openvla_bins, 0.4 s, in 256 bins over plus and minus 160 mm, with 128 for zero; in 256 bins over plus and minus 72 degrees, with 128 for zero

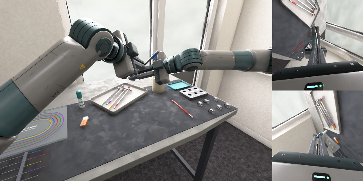R -20 -67 631, -88 19 44, 6 95 -29, 11. L 19 -97 522, 43 4 90, -27 -95 17, 7. Camera 409, -3 -89 -46

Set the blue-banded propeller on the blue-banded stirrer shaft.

134 124 115 129 128 128 0 128 128 128 128 128 128 0
